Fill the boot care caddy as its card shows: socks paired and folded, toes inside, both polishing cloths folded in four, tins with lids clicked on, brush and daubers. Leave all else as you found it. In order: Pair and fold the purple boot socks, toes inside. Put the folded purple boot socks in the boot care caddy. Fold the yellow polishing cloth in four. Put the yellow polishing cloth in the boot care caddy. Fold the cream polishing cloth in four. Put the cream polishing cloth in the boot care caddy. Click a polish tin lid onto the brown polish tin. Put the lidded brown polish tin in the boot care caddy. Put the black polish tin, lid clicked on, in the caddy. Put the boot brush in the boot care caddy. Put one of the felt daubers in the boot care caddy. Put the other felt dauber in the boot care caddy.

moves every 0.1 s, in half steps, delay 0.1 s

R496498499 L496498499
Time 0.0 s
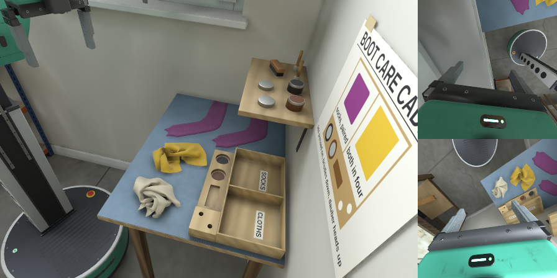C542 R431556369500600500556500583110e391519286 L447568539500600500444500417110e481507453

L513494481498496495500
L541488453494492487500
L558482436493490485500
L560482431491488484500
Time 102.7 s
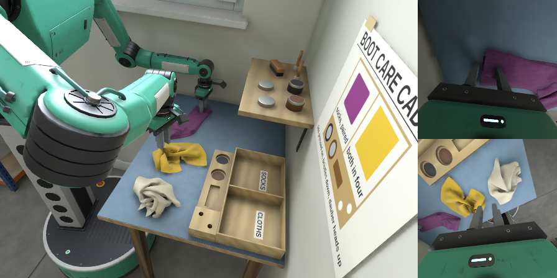C542 R474637393499600500446499416022e464553306 L505682509502600496463497407040e412624530

hold
L499506502503500499494
hold
L497504503502500501493
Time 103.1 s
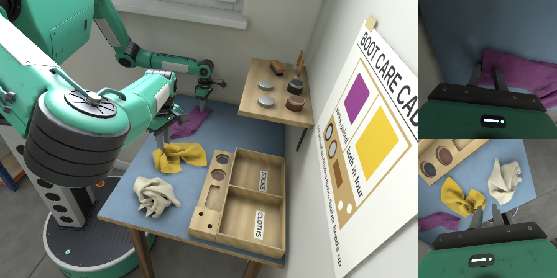C542 R474637393499600500446499416022e464553306 L505682509502600495464496407029e412624529

hold
L499506504500500500496
hold
L497506503503500499494
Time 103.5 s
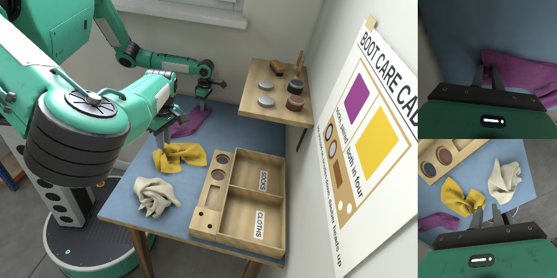C542 R474637393499600500446499416022e464553306 L505682509502600495463496407019e412624530

hold
L497504503502500501495
hold
L497506503500500500497
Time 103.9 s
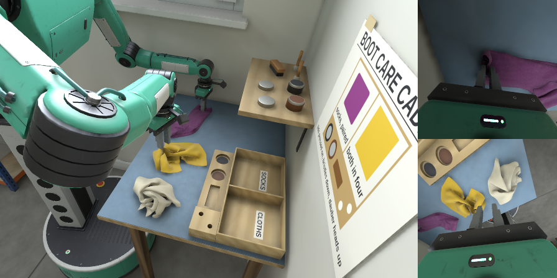C542 R474637393499600500446499416022e464553306 L505682509502600496463497407009e412624530

hold
L497506501
hold
hold
hold
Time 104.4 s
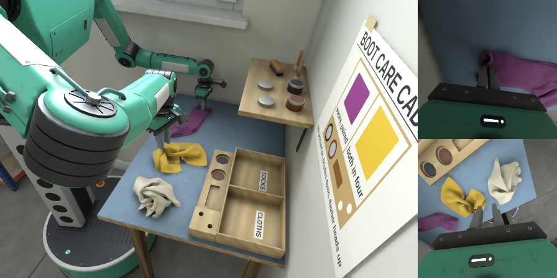C542 R474637393499600500446499416022e464553306 L505681509502600495463496407004e412624530

hold
hold
L497504501
hold
hold
L497506501
hold
hold
hold
hold
L497504501
hold
L497506501
hold
hold
hold
hold
hold
hold
hold
hold
L497504501
hold
L497506501
hold
hold
hold
hold
hold
hold
hold
hold
L497504501
hold
L497506501
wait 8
L497504501
hold
L497506501
hold
hold
hold
hold
hold
hold
L496496500502500501500
L496486500504500500500
L496476499505500498500
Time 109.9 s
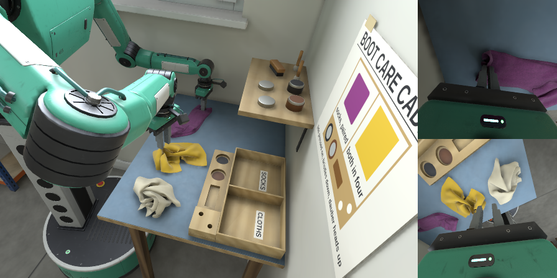C542 R474637393499600500446499416022e464553306 L505681509502600495463497407004e412624530

L495468496505500498500
L492466493504502500500
L491468490502504501500
L492468488500504500500
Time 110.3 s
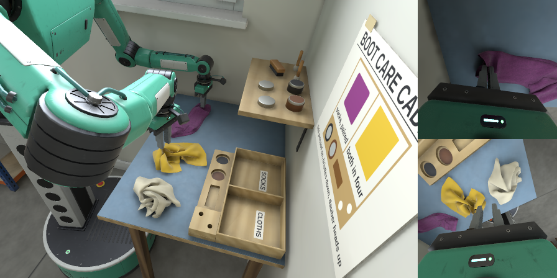C542 R474636393499600499446499416022e464553306 L504675508503600499463501407004e412624531

L490470488500506500500
L488470487500506500500
L486470486500504500500
L488476487500504500500
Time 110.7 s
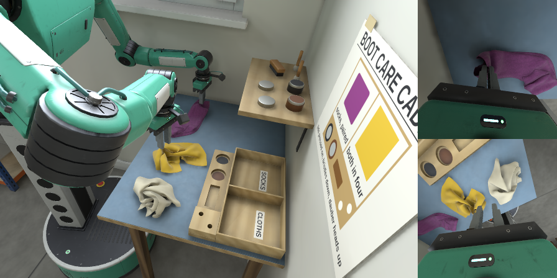C542 R474637393499600499446499416022e464553306 L503669506503600500459501409004e411624532

L491484490
hold
hold
hold
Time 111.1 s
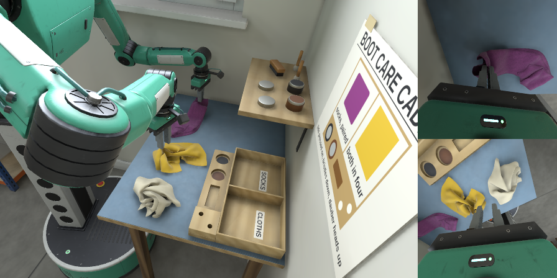C542 R474637393499600499446499416022e464553306 L501665504503600500457501410004e411624532

hold
L491488490500504500500
L484478481500508500500
L476472474500512500500
L471472468500512500500
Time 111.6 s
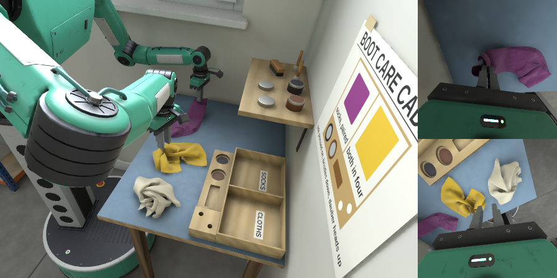C542 R474637393499600499446499416022e464553306 L499664502503600499455501410004e410624532

L469480463500514500500
L468488460500516500500
L466492460499516502500
L464494459499516502500
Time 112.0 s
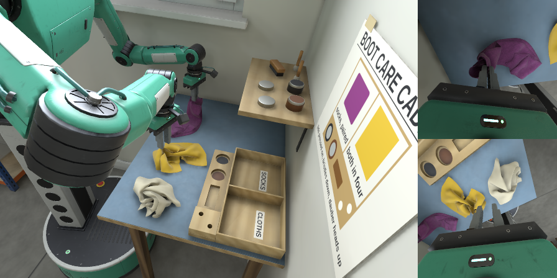C542 R474637393499600499446499416022e464553306 L493659494503600499445501416004e408624532

L466498460500516500500
L466502460500518500500
L466510460498518499500
L466520460498516499500
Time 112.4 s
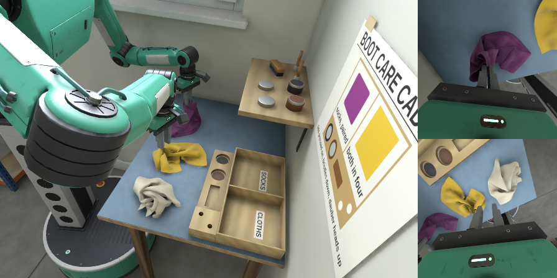C542 R474637393499600499446499416022e464553306 L485658485502600499435501424004e406625531

L469526463500516500500
L471530468500516500500
L474534471500514500500
L476536474500512500500
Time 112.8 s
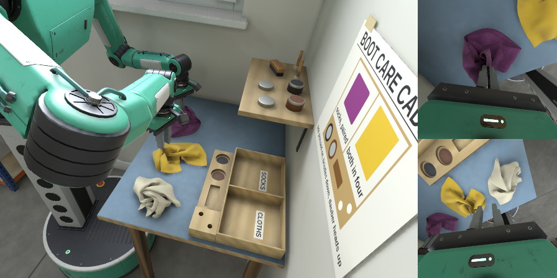C542 R474637393499600500446499416022e464553306 L480663477503600498427501432004e402626530

L482530480500510500500
L490522488500508500500
L495512496
L496504499
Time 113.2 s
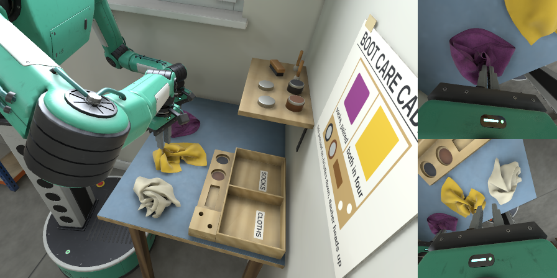C542 R474637393499600500446499416022e464553306 L475671472502600498421501439004e400626529

hold
hold
hold
L493500497498502499500
L488502493500506500500
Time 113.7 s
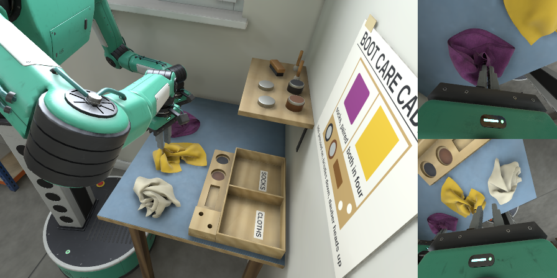C542 R474637393499600500446499416022e464553306 L475672472502600498421501439004e400626529

L483506489500508500500
L481508487500510500500
L480510486500508500500
L479510488500506500500
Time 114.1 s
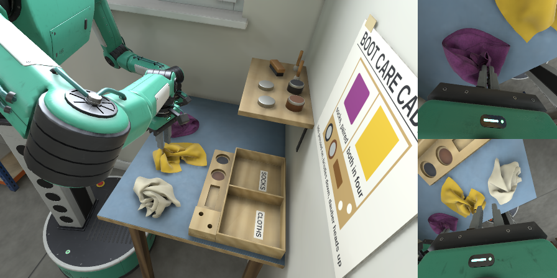C542 R474637393499600500446499416022e464553306 L472673470502600498418501443004e399626529

L481510489e486504491
L481512487
L485510490
L489506494
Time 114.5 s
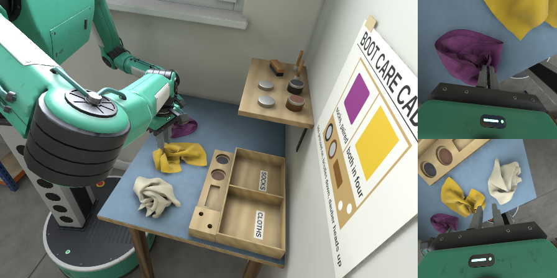C542 R474637393499600500446499416022e464553306 L468676466502600498416500446004e396627528

hold
hold
L497500501
hold
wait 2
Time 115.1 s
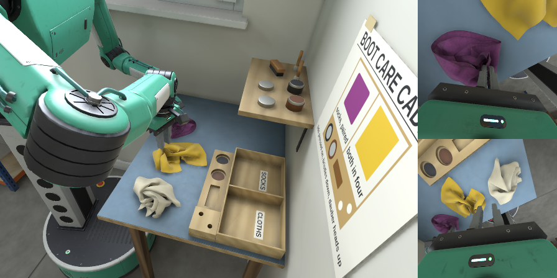C542 R474637393499600500446499416022e464553306 L467677466502600498416501446004e395627528

L498498499500500500510
hold
hold
hold
L497498501500500500510
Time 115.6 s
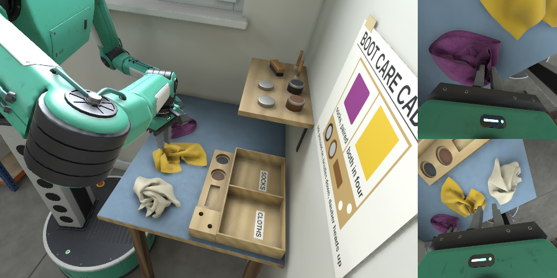C542 R474637393499600500446499416022e464553306 L467677465502600498416500446014e395627528

L496496499
L493494497
L489488494
L488484493
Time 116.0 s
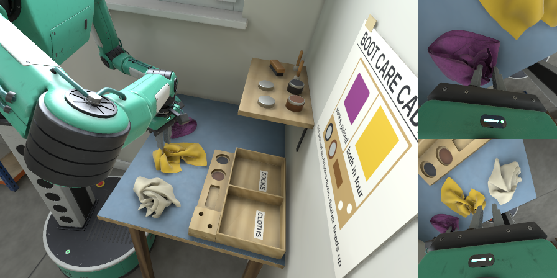C542 R474637393499600500446499416022e464553306 L466676465502600498416500446024e395627527

L488476493
L491468497500500500516
L496460499
L501456503500500500531
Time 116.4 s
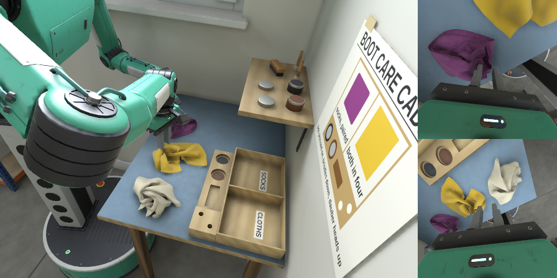C542 R474637393499600500446499416022e464553306 L464671464502600498416501446025e394627527

L507460505
L509466505
L505480504
hold
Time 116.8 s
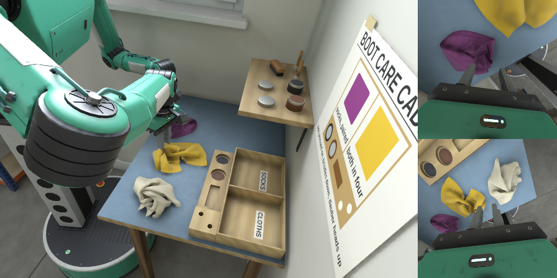C542 R474637393499600500446499416022e464553306 L465663465502600498416501446056e397627528

hold
L504506500500500500504
L511516498502500501500
L514524497504500501500
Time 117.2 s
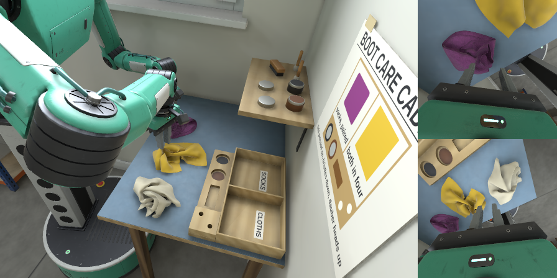C542 R474637393499600500446499416022e464553306 L466662465502600498416500446060e398627527

L514528497504500501500
L509532499
L504532501502500501500
L499534502
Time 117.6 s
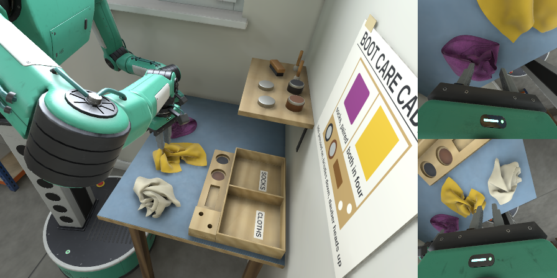C542 R474637393499600500446499416022e464553306 L469669464501600500416501446060e400628526

L499534502500500500500
L497526501
L498518499
hold
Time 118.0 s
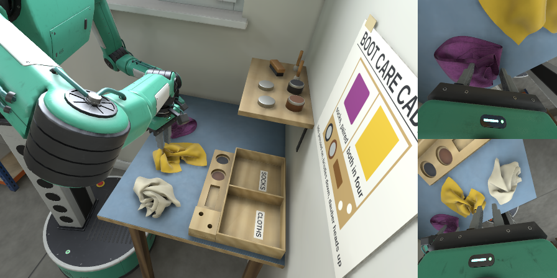C542 R474637393499600500446499416022e464553306 L470676464500600501416500446060e400628525

hold
L497498501500500500490
hold
L497500501500500500497
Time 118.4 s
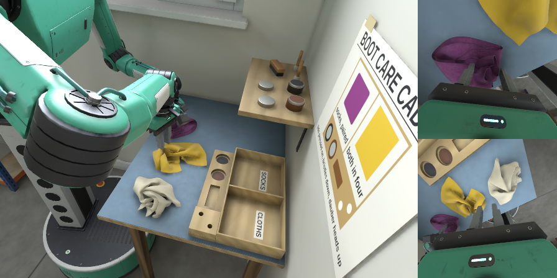C542 R474637393499600500446499416022e464553306 L470677464500600501416501446059e399628525

L498500499500500500490
L498498499
hold
hold
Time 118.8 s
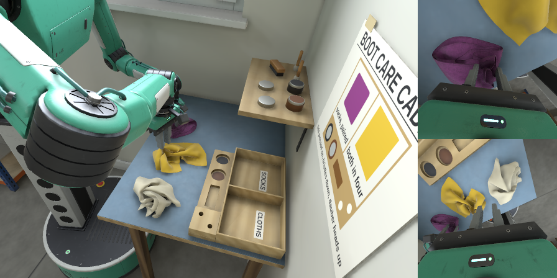C542 R474637393499600500446499416022e464553306 L470677464500600501416500446040e399628525

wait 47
L497500501500500500490
hold
hold
hold
hold
hold
hold
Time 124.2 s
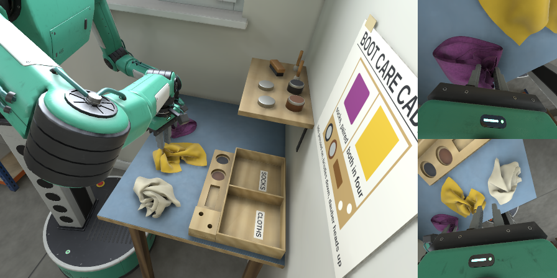C542 R474637393499600500446499416022e464553306 L469677464500600501416500446030e399628525

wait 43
L500498500500500500490
hold
hold
L497498501498500499497
hold
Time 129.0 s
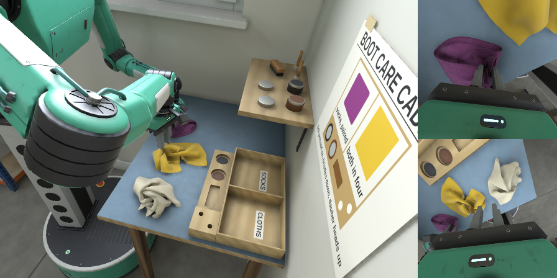C542 R474637393499600500446499416022e464553306 L470677464500600501416500446021e400628525

hold
L498500499500500500491
hold
hold
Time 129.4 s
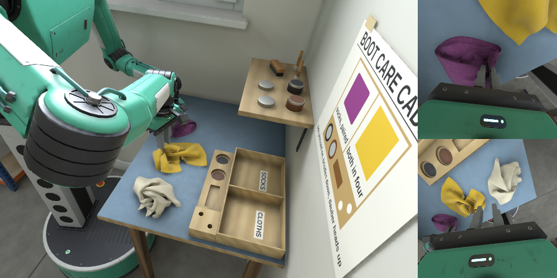C542 R474637393499600500446499416022e464553306 L470677464500600500416500446010e399628525

L497498501500500500495
L497498501500500500495
hold
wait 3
L500492500
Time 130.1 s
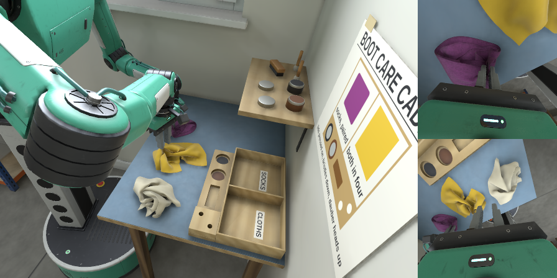C542 R474637393499600500446499416022e464553306 L469677464500600500416500446007e399628525

L501482498
L501476498
L501474496
L503478497501496498500
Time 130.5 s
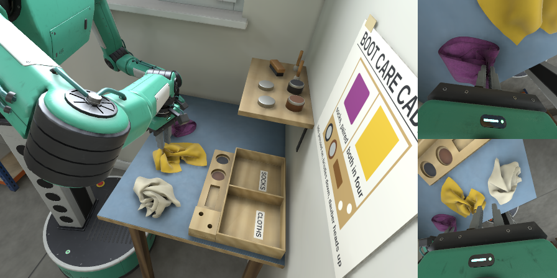C542 R474637393499600500446499416022e464553306 L470674464500600500416500446007e400628525

L504486495501492498500
L503490493500490500500
L505490491500490500500
L505492491500490500500
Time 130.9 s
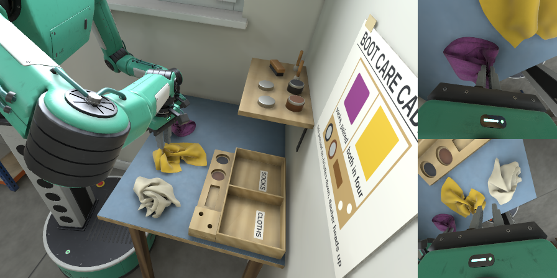C542 R474637393499600500446499416022e464553306 L471671463500600500419500442007e401628523

L505496491500490500500
L505506491500492500500
L506512489
L505514491
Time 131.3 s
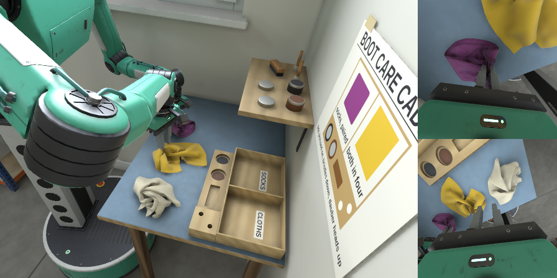C542 R474637393499600500446499416022e464553306 L472671461500600500423500436007e402629520

L504512495
L501506498
hold
hold
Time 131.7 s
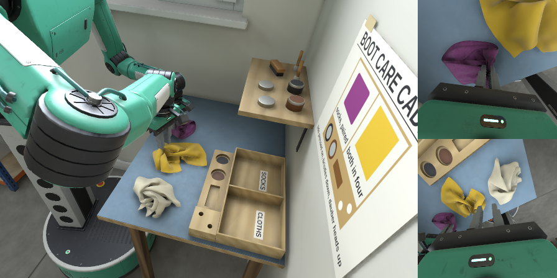C542 R474637393499600500446499416022e464553306 L474673459500600501423500436007e403630518

R494498493501496498500 L503484503503504497500
R490498486501492498500 L511466506505506491500
R489496479500490500500 L514452507509510488500
R486494475500488500500 L517444506509512488500
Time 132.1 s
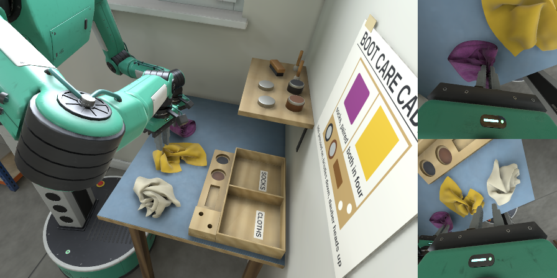C542 R473636392500600500449500414022e463552304 L475670460503600502421504438007e404629519

R486496475500486500500 L520440503509512486500
R486496475500486500500 L522438499510514485500e532496499
R486494474500486500500 L521436495510516485500
R484494473500486500500e484482481 L523434489509516482500
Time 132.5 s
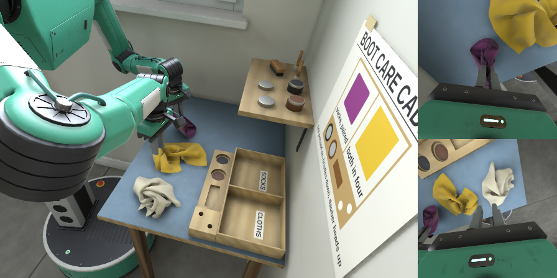C542 R470636386500600500457500410022e459551299 L479657460514599509417517447007e410628521

R484496473500486500500e482484480 L524438488509518482500
R486496475500486500500 L526444486509518482500
R486496475497486501500 L527458484509516482500
R486494475498486499500 L528472483509516482500
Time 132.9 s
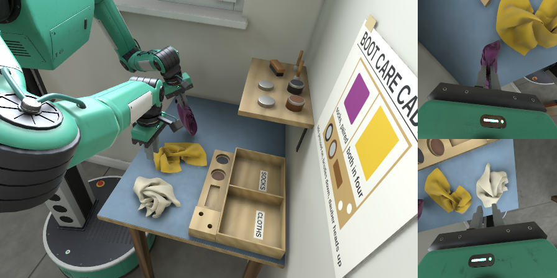C542 R467635379500600500469500405022e454548294 L486642457530594513414533461007e419626521

R486494475500486500500 L529482481508516479500
R486496475500486500500 L528490476504516478500
R488496481500490500500 L529492473503518480500
R490496488500494500500 L527492474503516480500
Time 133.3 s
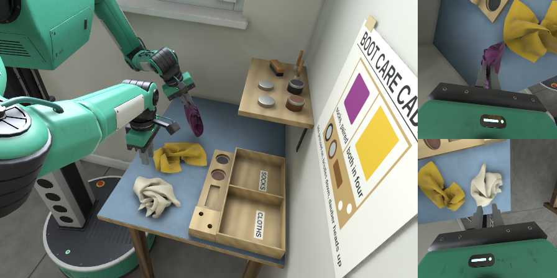C542 R465634374500600500479500402022e449546289 L492639452546588513416548474007e425624521

R496498494500496500500 L514494484502510488500
R498498499 L504498495
hold
hold
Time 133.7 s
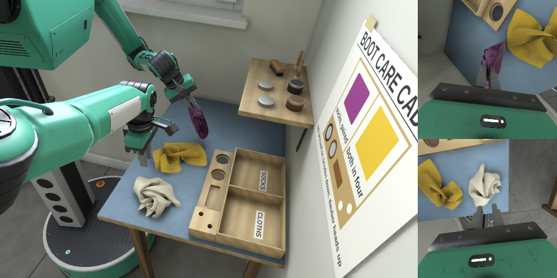C542 R464634372500600500481500402022e447545288 L496639449553584512418554480007e427623521

hold
hold
hold
R499500504
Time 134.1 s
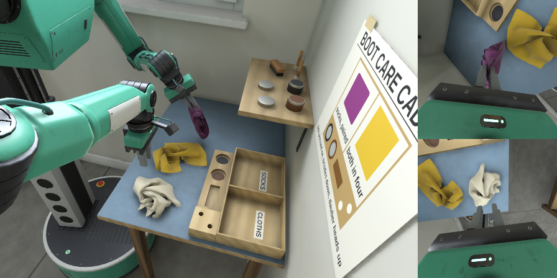C542 R464634372500600500481500402022e447545288 L496639449553584511418554480007e427623521

hold
hold
hold
hold
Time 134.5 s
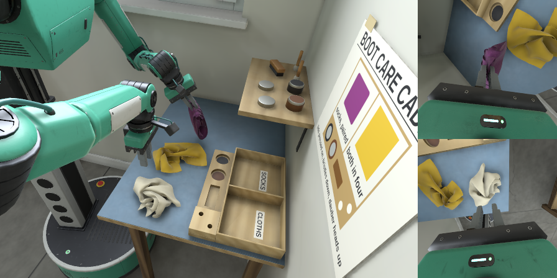C542 R464634372500600500481500402022e447545288 L496639449553584511418554480007e427623521

hold
hold
hold
hold
